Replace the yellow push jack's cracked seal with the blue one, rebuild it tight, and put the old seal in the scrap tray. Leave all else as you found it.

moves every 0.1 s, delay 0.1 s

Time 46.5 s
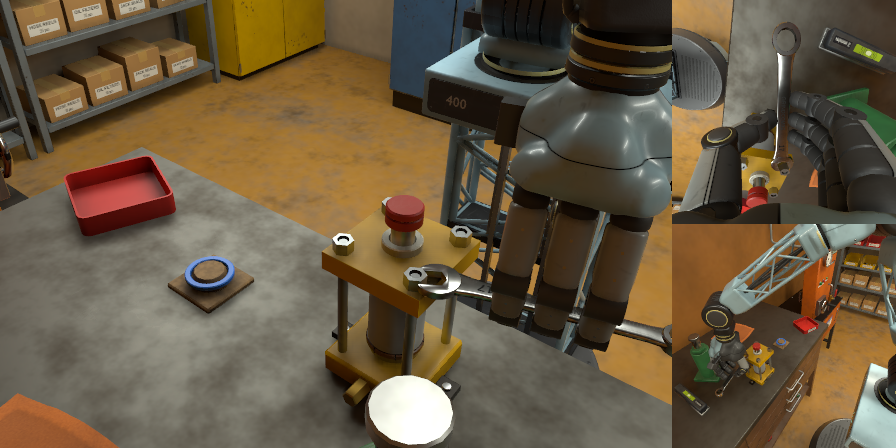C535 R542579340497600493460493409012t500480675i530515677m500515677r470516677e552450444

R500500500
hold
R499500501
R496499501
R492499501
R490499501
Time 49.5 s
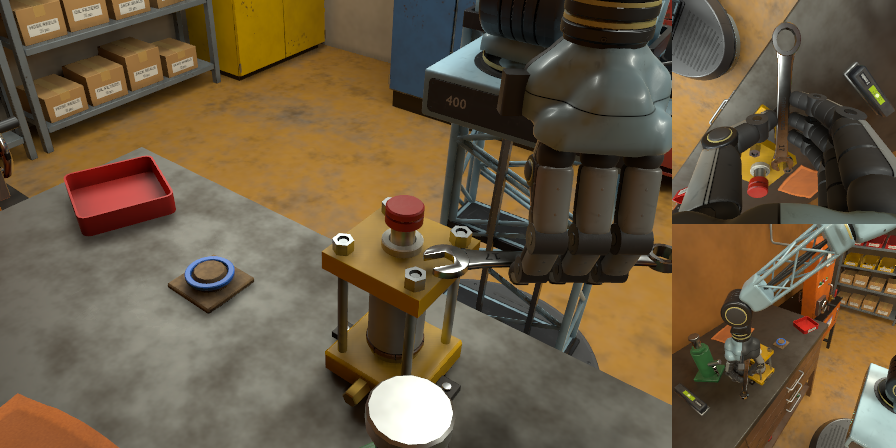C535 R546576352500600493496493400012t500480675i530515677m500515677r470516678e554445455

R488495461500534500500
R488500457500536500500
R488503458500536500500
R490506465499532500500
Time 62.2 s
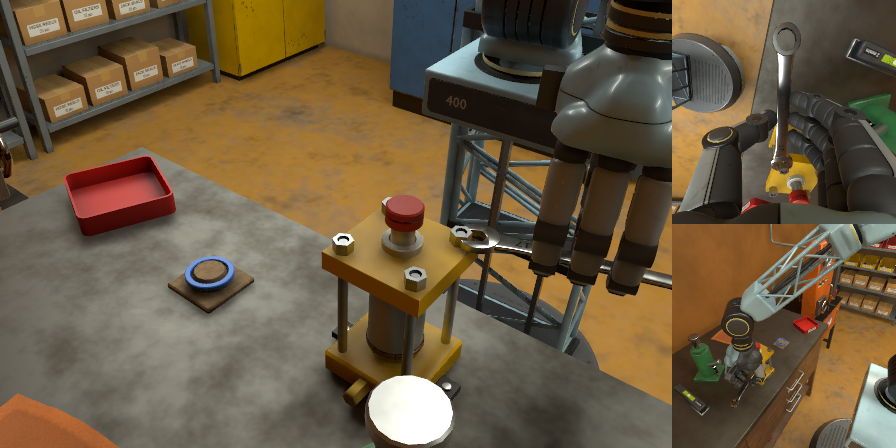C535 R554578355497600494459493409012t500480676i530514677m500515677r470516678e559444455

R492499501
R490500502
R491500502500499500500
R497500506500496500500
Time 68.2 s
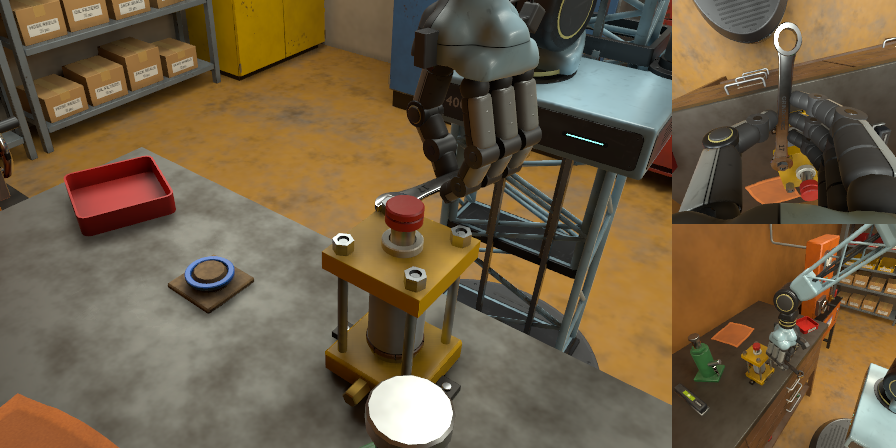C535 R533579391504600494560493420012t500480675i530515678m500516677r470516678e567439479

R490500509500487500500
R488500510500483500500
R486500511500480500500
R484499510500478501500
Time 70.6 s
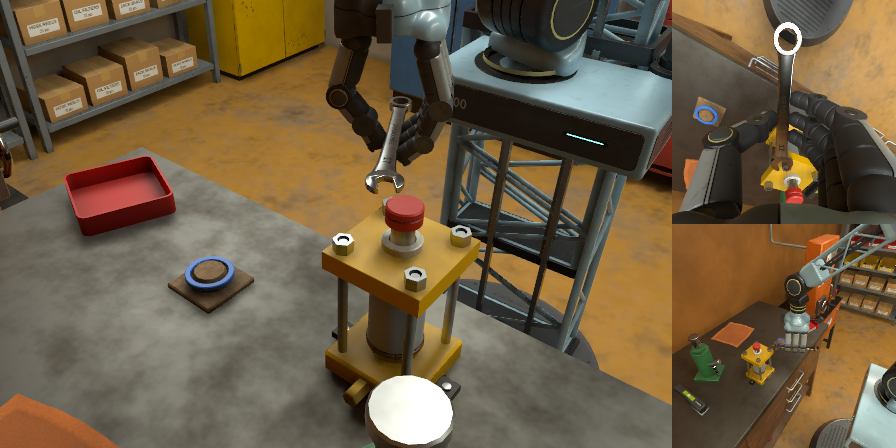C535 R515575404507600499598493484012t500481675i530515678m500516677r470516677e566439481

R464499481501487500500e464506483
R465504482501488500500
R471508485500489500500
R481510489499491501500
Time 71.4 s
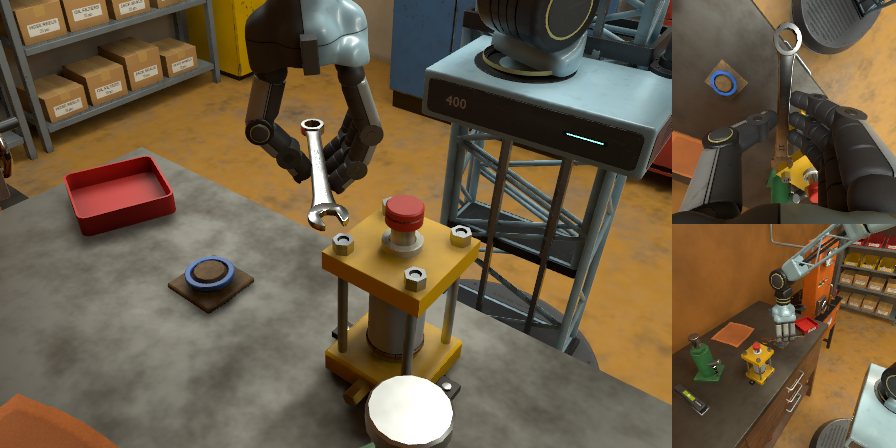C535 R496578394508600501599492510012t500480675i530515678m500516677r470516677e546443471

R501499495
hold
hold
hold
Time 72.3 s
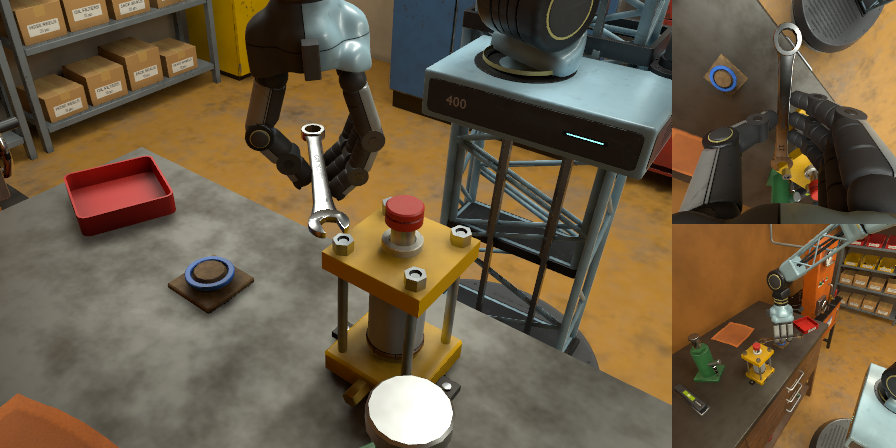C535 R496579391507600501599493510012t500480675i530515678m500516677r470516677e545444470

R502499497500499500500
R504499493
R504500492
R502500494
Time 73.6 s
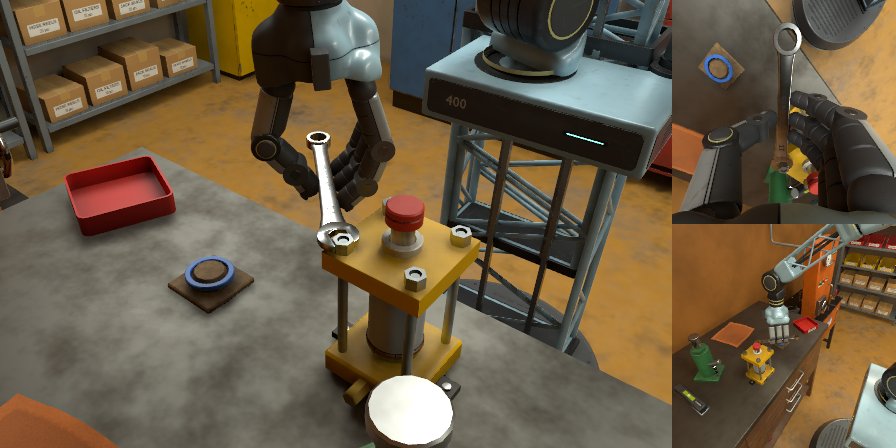C535 R499579386507600501599493511012t500480675i530515678m500516677r470516677e544444467

R497499495500496500500
R491500497500492500500
R488500495500487500500
R485500494500483500500
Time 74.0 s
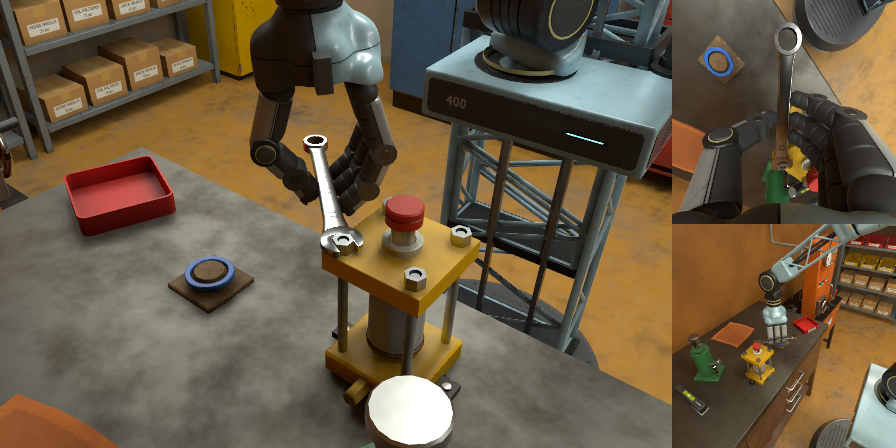C535 R498578384507600501598493516012t500481675i530515678m500516677r470516677e542445466

R483499492500479500500
R483499491499477501500
R483500489499475501500
R484500487500474500500
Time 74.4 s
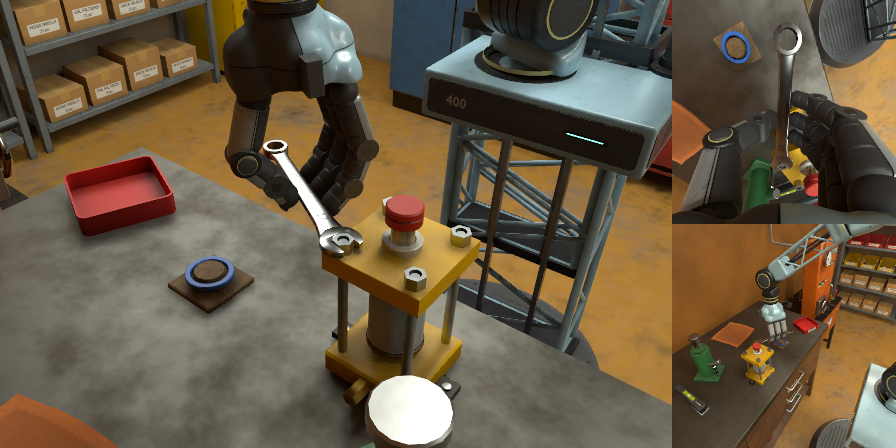C535 R492578382507600503590493542012t500480675i530515678m500516677r470516677e537447464

R484500484500473500500
R486500484500474500500
R492499490500483500500
hold
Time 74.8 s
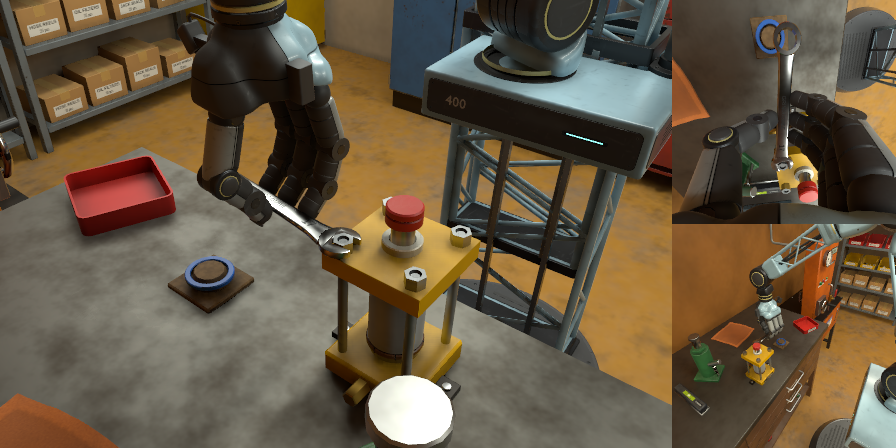C535 R485578377505600505569493572012t500480675i530515678m500516677r470516677e529451461

hold
R501500499
R501500499
R501500501500502500500
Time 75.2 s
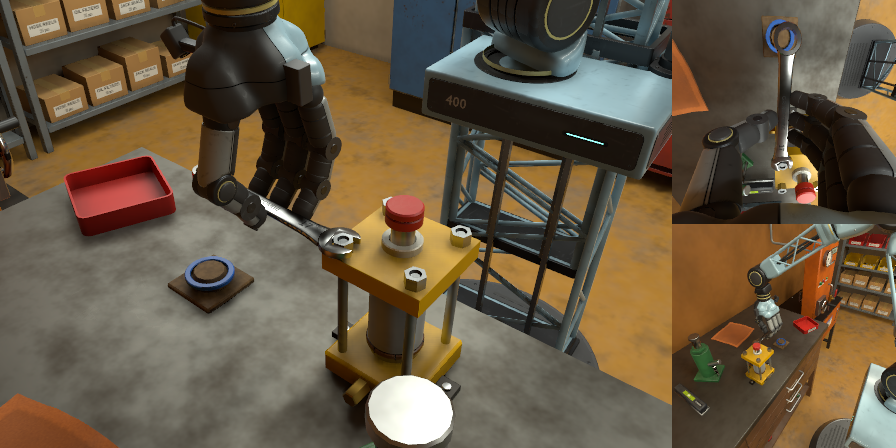C535 R484578376505600506565493576012t500480675i530515678m500516677r470516677e528452461

R501499504499504500500
R496499505
R491499506500502500500
R486499507
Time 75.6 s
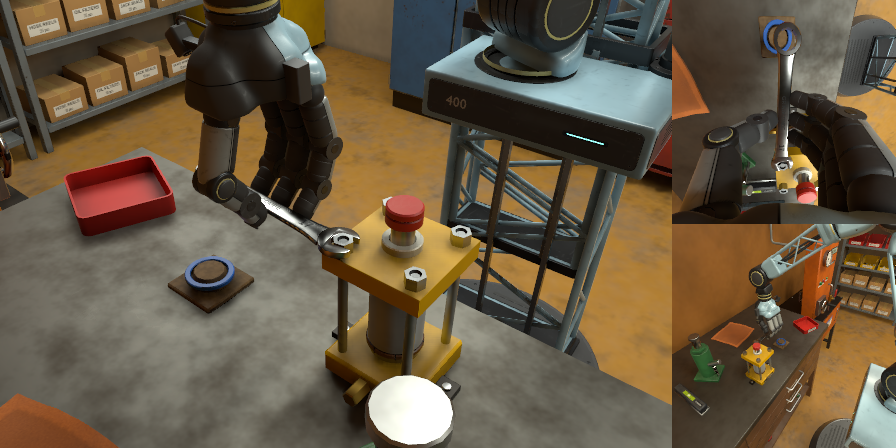C535 R484578377505600505567493574012t500480675i530515678m500516677r470516677e529451461

R485499508
R486500509500505500500
R489503510500510500500
R487506514500517501500
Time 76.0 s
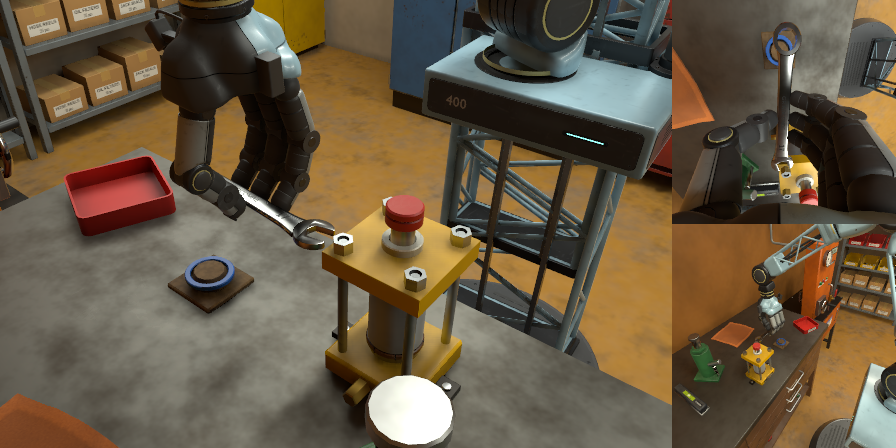C535 R479578380505600505570493572012t500480675i530515678m500516677r470516677e527452462

R481509520500522501500
R473513528500526500500
R467517534500529499500
R463518538500530500500
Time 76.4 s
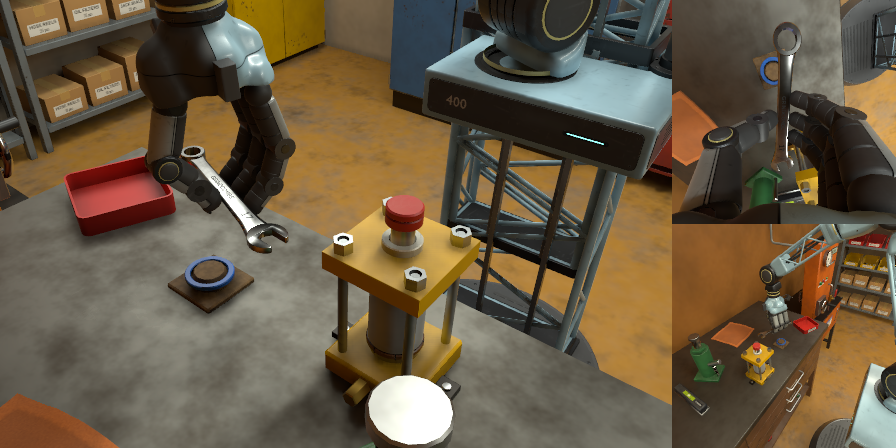C535 R471582387506600503587493549012t500480675i530515678m500516677r470516677e526452464

R463518539500529500500
R463518539500528501500
R463519539500528500500
R463519539500528500500
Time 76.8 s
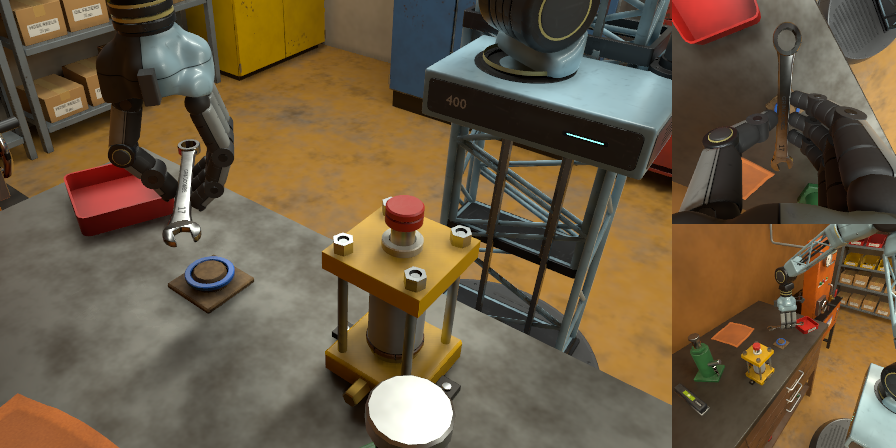C535 R456590403507600501599493509012t500480675i530515678m500516677r470516677e520454467

R462519538500528501500
R463519538500528501500
R464518539500528500500
R464518538500529500500
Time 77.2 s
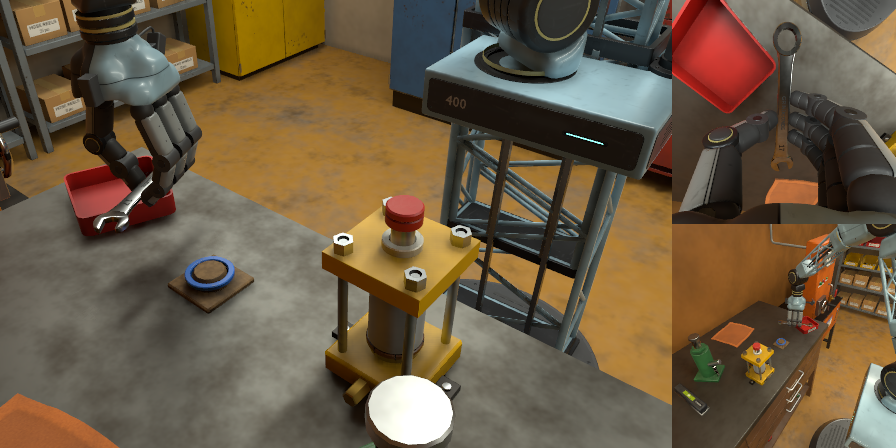C535 R441598418507600498595493469012t500480675i530515678m500516677r470516677e512457469

R465517536500529501500
R471515530500527501500
R478511524500524501500e490508498
R486509516500518501500
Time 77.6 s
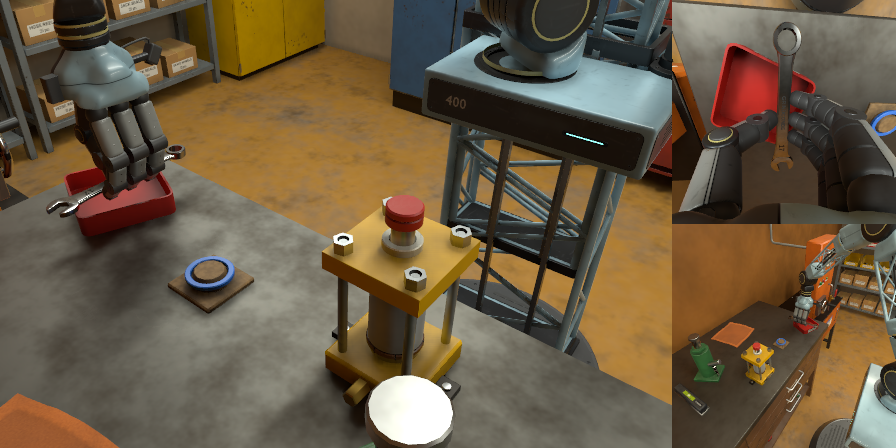C535 R427605433506600495575493434012t500480675i530515678m500516677r470516677e505462471

R492508508500512501500
R496507504500507500500
R498507502500503500500
R500506501
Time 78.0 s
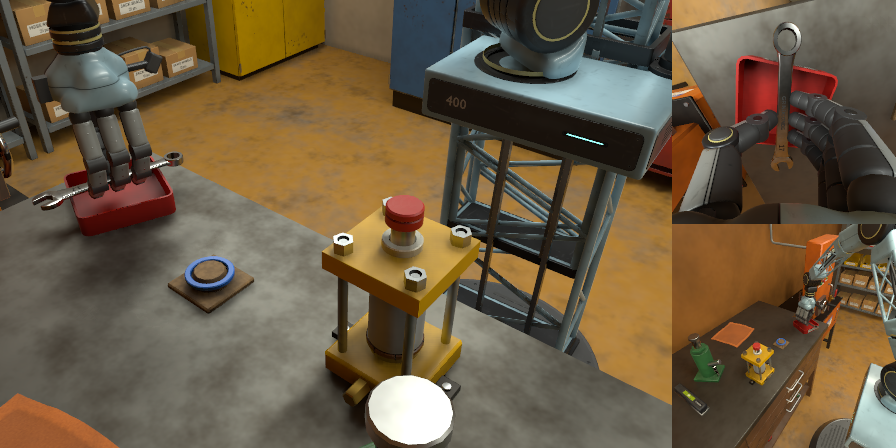C535 R422609437504600494560493420012t500480675i530515678m500516677r470516677e502464470

R500504500
R500502500
hold
Rm500489495r500488496
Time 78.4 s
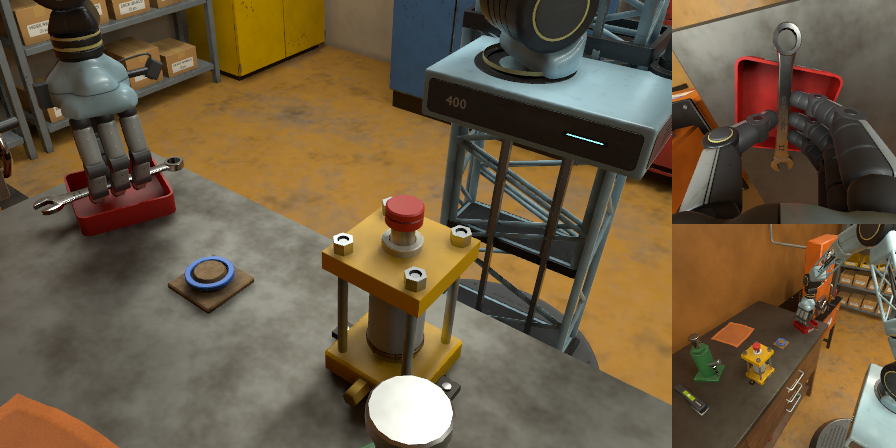C535 R422611437504600494560493420012t500480675i530515678m500516677r470516677e501465470

hold
Rt500515494i500490496m500491496r500491497
Rt500505498i500497499m500497499r500497499
Rt500499500i500501500m500500501r500500499
Rm500501500r500501500
Ri500501500m500501500
Rt500499500i500501500m500501500r500501500
Rt500497500i500503500m500503500r500503500
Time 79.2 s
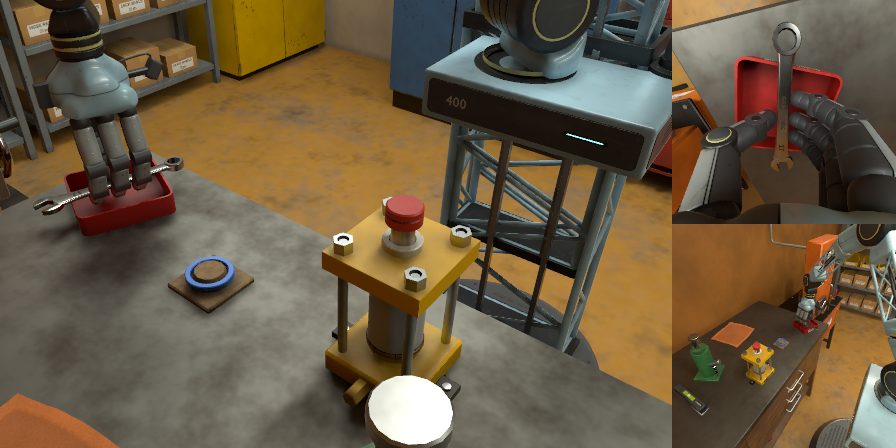C535 R422611437504600494560493420016t500478676i530517678m500517678r470518678e501465470

Rt500493500i500509500m500508500r500508500
Rt500493500i500508500r500507500
Rt500496500
Rt500499500
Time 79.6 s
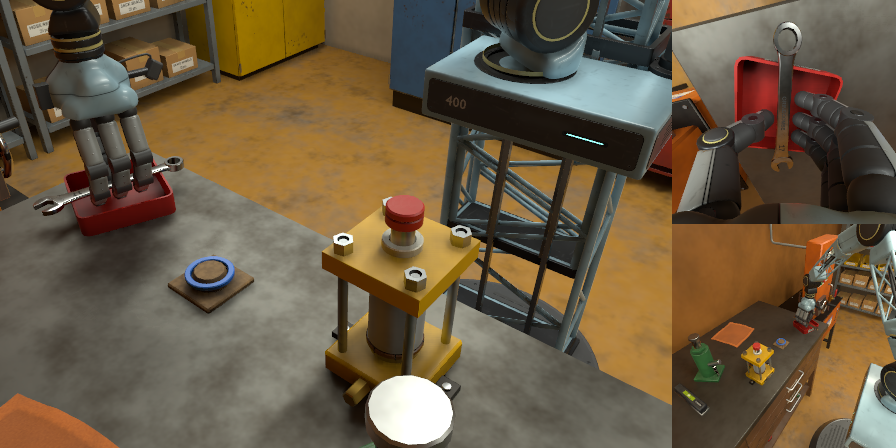C535 R422611437504600494560493420027t500473676i530523678m500523678r470524678e501465470

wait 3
R500499500
R500493500
R501488500
R501486500
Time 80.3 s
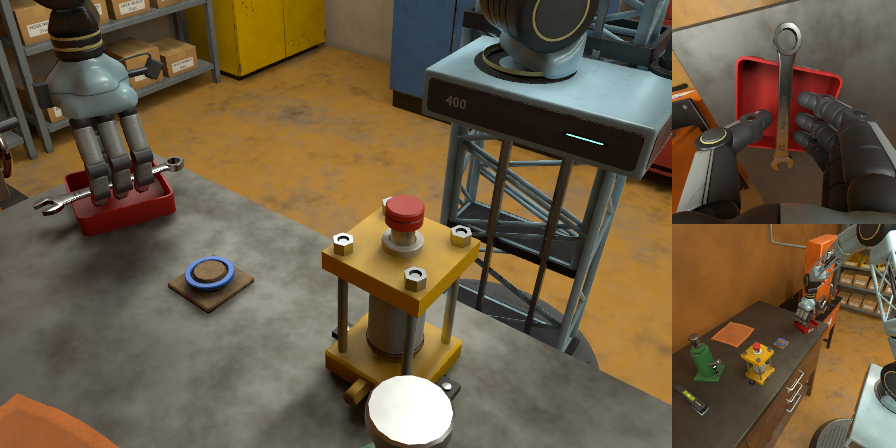C535 R422610437504600494560493420030t500472676i530526678m500525678r470525678e501465470

R500488500
R499492500
R500494500
R501489499
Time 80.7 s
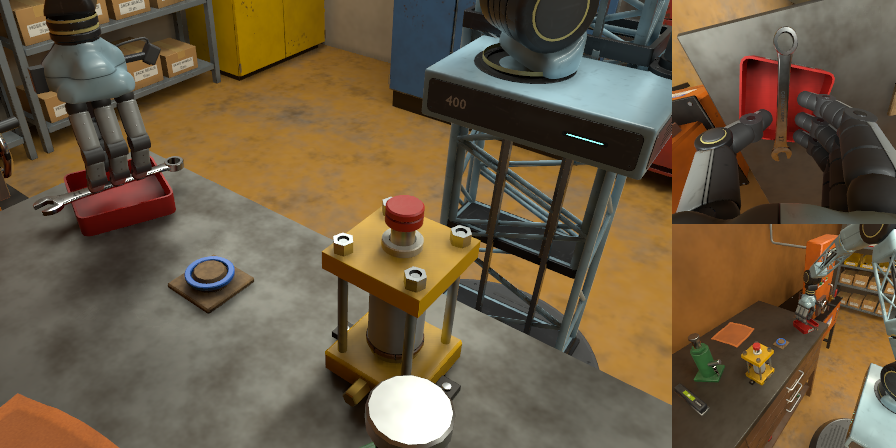C535 R422605437504600494560493420030t500472676i530526678m500525678r470525678e504463471

R504483497t500498500i500502500m500503500r500502500
R516479491501499500500t500495500i500506500m500506500r500506500
R529479483501497500500t500491500i500509500m500509500r500509500
R540479476501496501500t500489500i500511500m500511500r500511500
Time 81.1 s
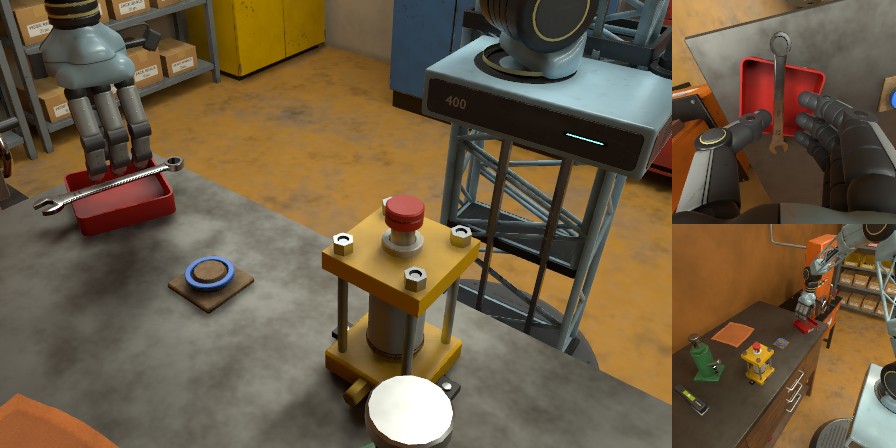C535 R424599436504600494560493420034t500470676i530527678m500528678r470527678e508460471

R545479474501496501500t500488500i500511500m500511500r500511500
R547479473501497500500t500488500i500511500m500511500r500512500
R547480473501497500500t500488500i500512500m500511500r500512500
R547480472500497500500t500488500i500512500m500512500r500512500
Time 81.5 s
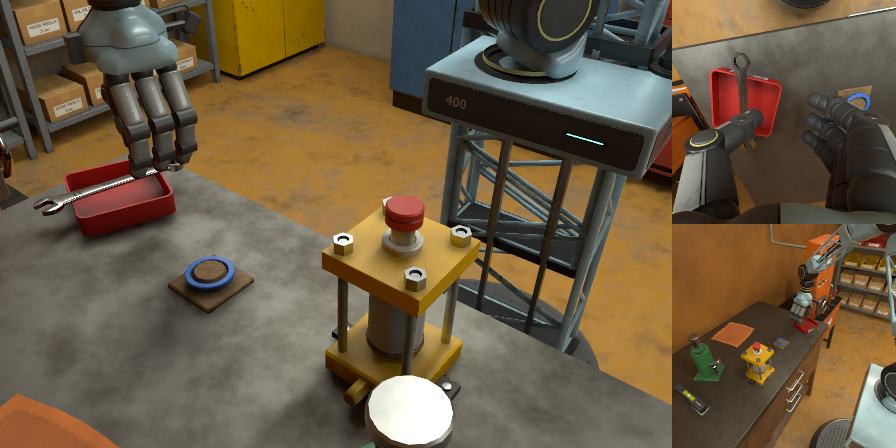C535 R442591426503600496564495424060t500458676i530540678m500541678r470541678e523452470

R547480472500497500500t500488500i500512500m500512500r500511500
R547480472501497499500m500508500
R548481472501497499500i500504500
R548482472500497500500
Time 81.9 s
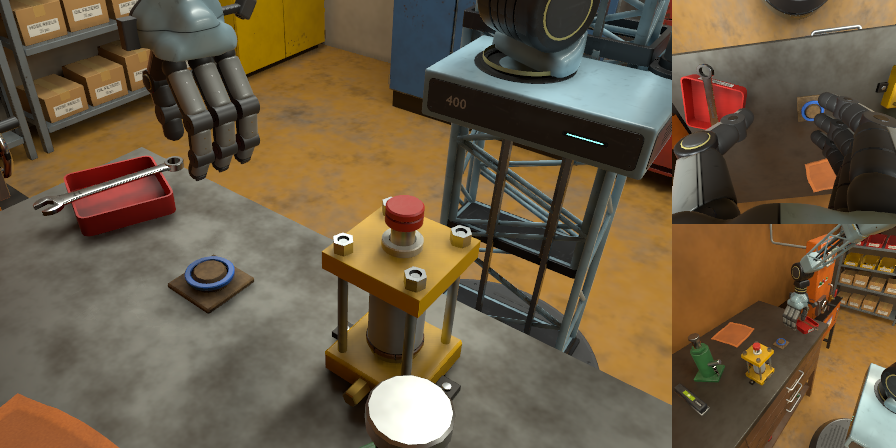C535 R461583415502600497567496426086t500445676i530554678m500554678r470554678e537446471

R548482473500497500500
R548483472500497500500
R547484472501497499500
R548484472501497500500
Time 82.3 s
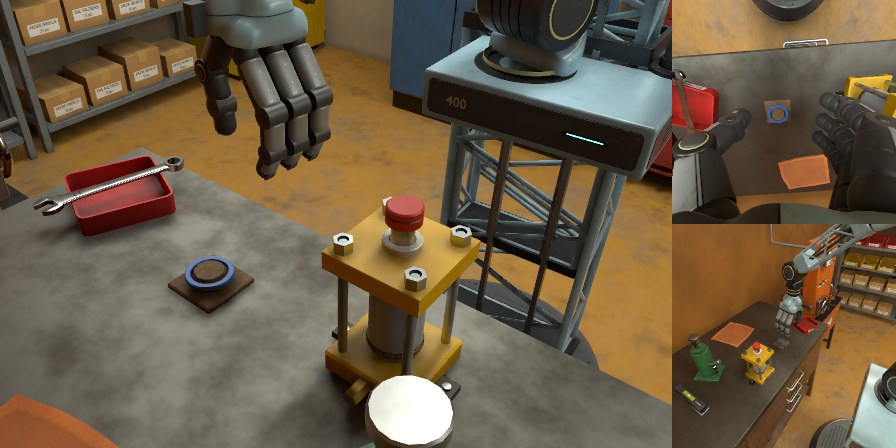C535 R481575404501600498571497429089t500443676i530555678m500555678r470555678e549442472

R548485472500497500500
R549486471500497500500
R549488471500497499500
R549490471501496500500
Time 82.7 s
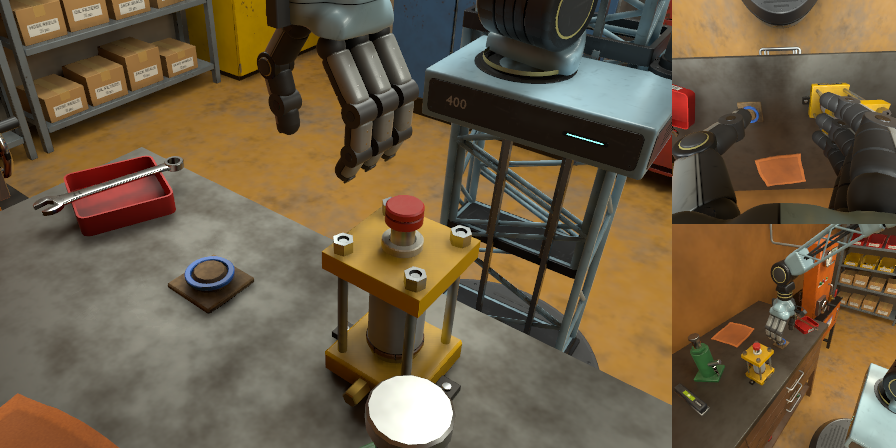C535 R501569392501600499573499432089t500443676i530555678m500555678r470555678e558440474

R549494472501496500500
R544501475500496500500
R536507479500497499500
R525510485500498499500
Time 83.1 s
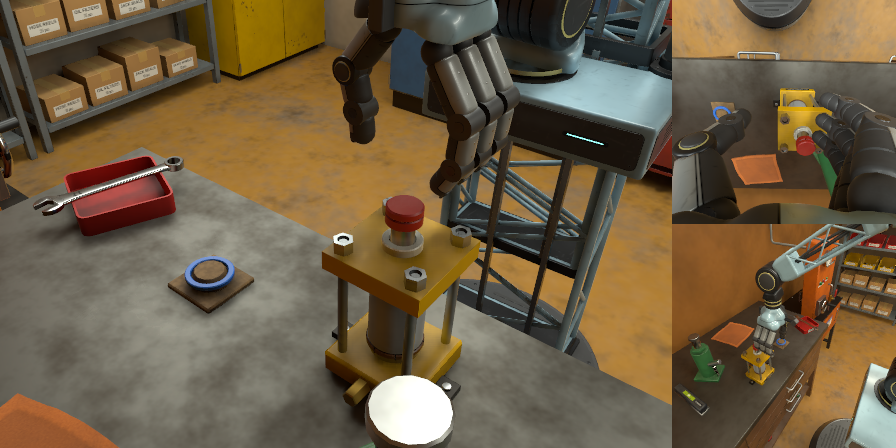C535 R520567381500600500577500436089t500443676i530555678m500555678r470555678e562440473

R516509490500498500500
R508507495
R504503498
hold
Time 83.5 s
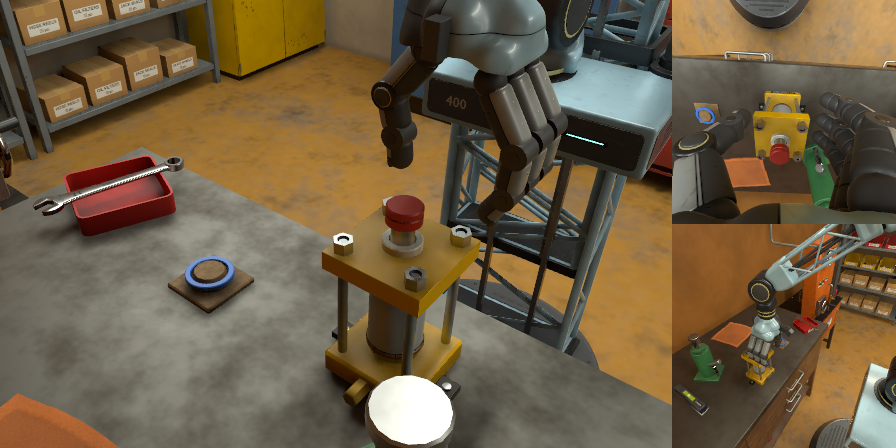C535 R528570376499600500579501438089t500443676i530555678m500555678r470555678e561441469

R500500500
hold
hold
R500500500
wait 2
R501509499
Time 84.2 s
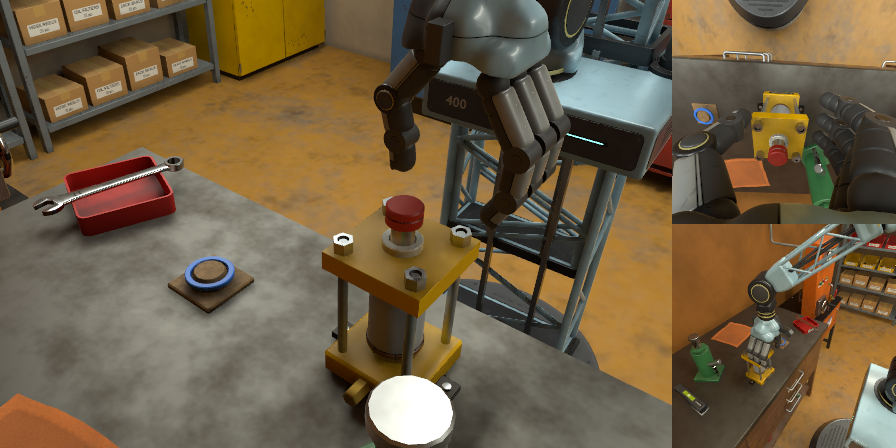C535 R529571376500600500579500438089t500443676i530555678m500555678r470555678e561441469

R501516498
R501516498
R498509496
R485503482
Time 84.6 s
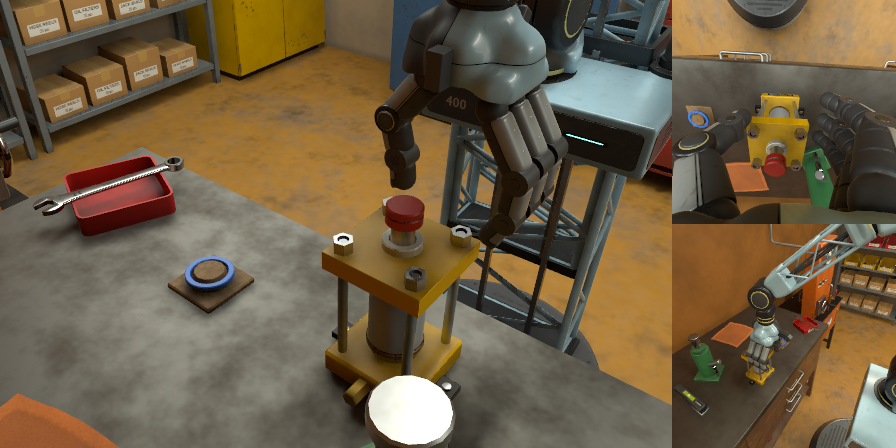C535 R529576375500600500579500438089t500443676i530555678m500555678r470555678e559442467

R471501464
R462501453
R462502449
R462501452
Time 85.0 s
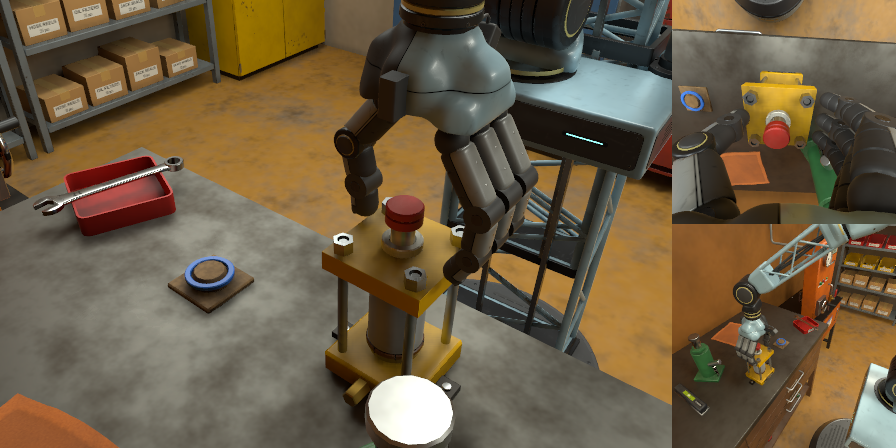C535 R517576361500600501578501438091t500441676i530555678m500555678r470555678e551446457

R463499457
R467500468
R474502489
R496499517
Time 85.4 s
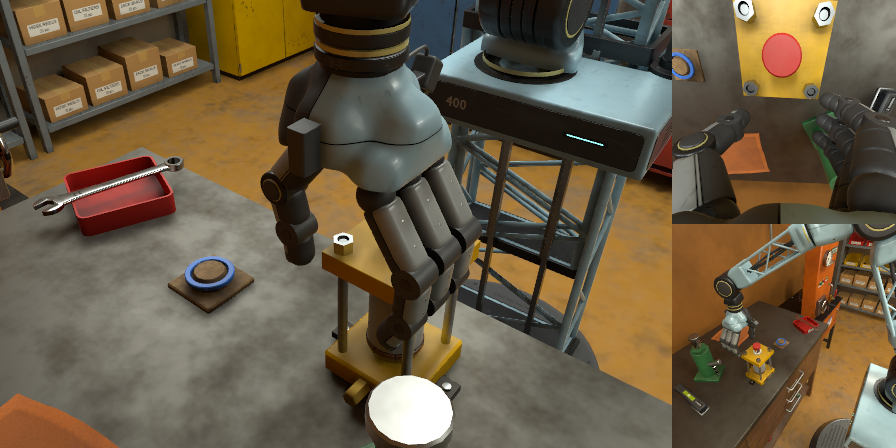C535 R503577346500600501579501438091t500441676i530555678m500555678r470555678e539454443

R519498534
R535499544
R535499546i500493500
R533501546i500498500
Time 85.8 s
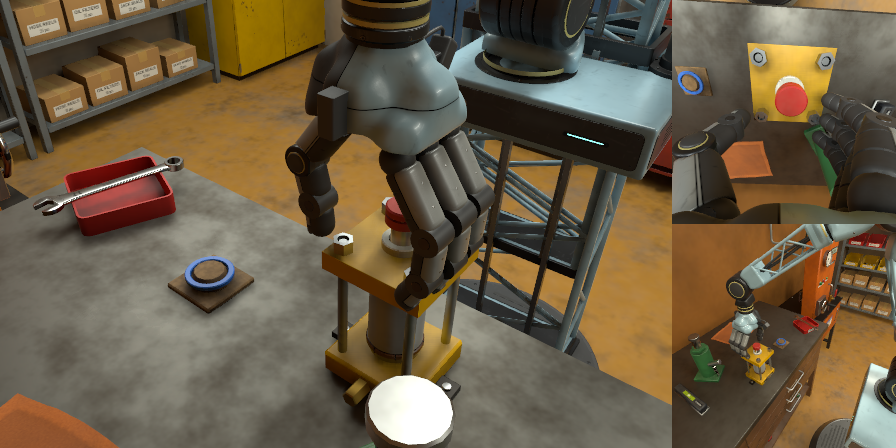C535 R511576359500600500578500438094t500442676i530556678m500559678r470555678e544449451

R534501545
R535501547
R533500541
R524500517m500495500
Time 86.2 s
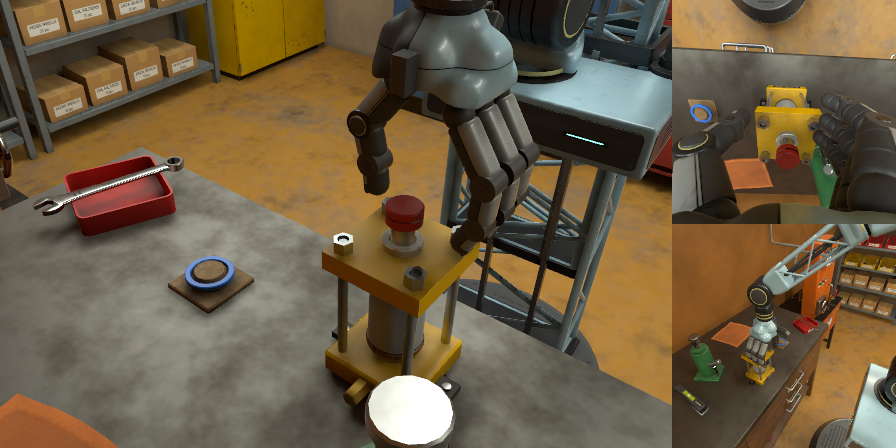C535 R524576376500600499578500438093t500442676i530556678m500558678r470559678e556442465

R511502491r500494501
R489502466
R472501456r500499500
R464499454
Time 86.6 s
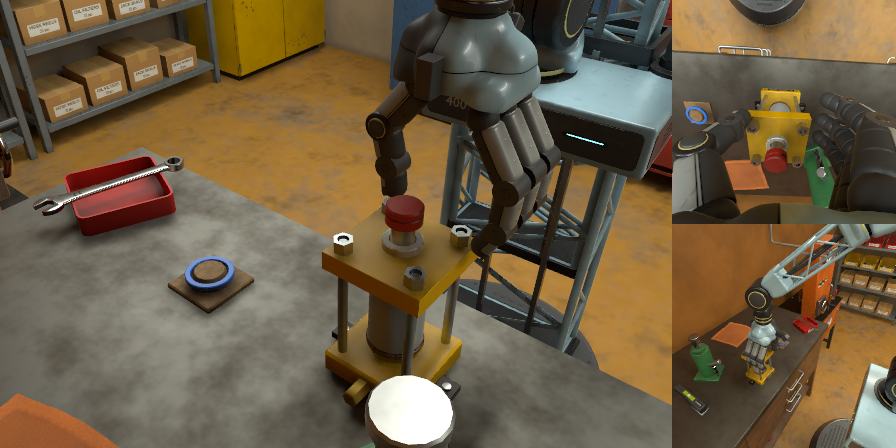C535 R525576371500600500578501438092t500441676i530556678m500555678r470555678e557442464

R463500450
R463501451
R463500457
R466501469
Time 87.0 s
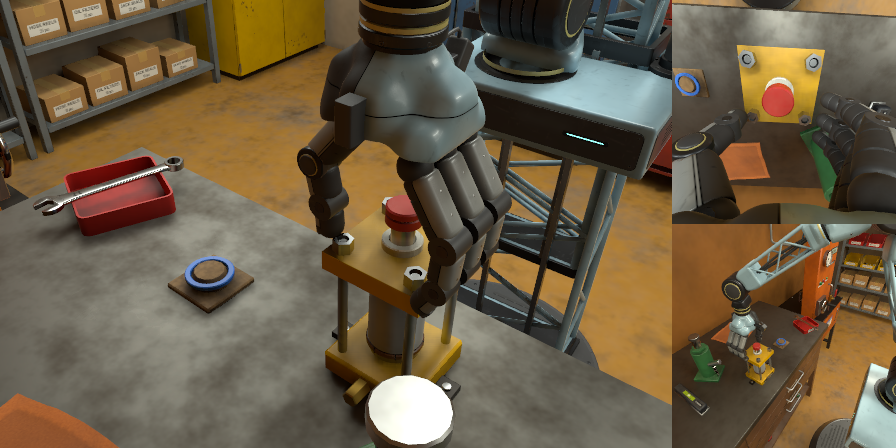C535 R510575352500600501578501438094t500439676i530556678m500555678r470555678e544450449

R474502490
R496498517
R519498534
R534499543
